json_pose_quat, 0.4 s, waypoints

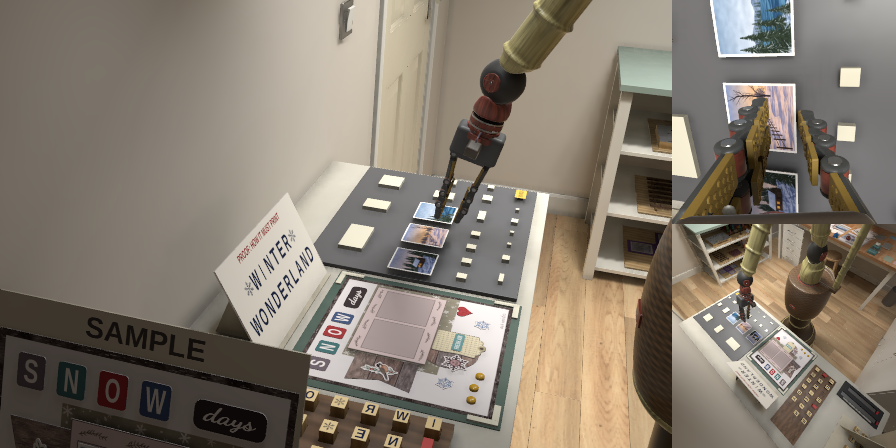R 570 -119 77, 24 1 -97, -97 1 -24, 26. Base. Camera 415 1258 729, 24 -86 -45, -96 -29 4
{"arm": {"position": [0.570, -0.119, 0.077], "rotation": [0.088, -0.699, 0.705, -0.082], "gripper": 0.026}, "base": [0.000, 0.000, 0.000]}

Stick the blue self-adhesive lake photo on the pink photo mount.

{"arm": {"position": [0.573, -0.178, 0.056], "rotation": [0.106, -0.695, 0.703, -0.108]}, "base": [0.000, -0.001, 0.000]}
